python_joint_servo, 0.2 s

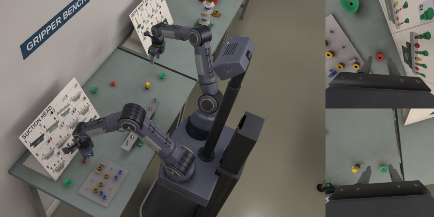R joints 4 29 -25 83 -8 62 -13, 480 -422 133, 0 -1 -100, -16 -99 1, 51. L joints -6 40 -24 91 -6 46 51, 505 301 41, 0 0 -100, 87 -50 0, 44. Torso joints 540. Base. Camera -67 1016 1571, 19 -60 -77, -90 -43 12
right.servo_j([0.078, 0.508, -0.430, 1.444, -0.133, 1.075, -0.228])
right.gripper.move(0.051)
left.servo_j([-0.101, 0.706, -0.419, 1.595, -0.096, 0.805, 0.894])
left.gripper.move(0.044)
torso.move(0.540)
base.move(0.000, 0.000, 0.000)

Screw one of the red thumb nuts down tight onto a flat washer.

left.servo_j([-0.083, 0.741, -0.413, 1.601, -0.090, 0.762, 0.890])
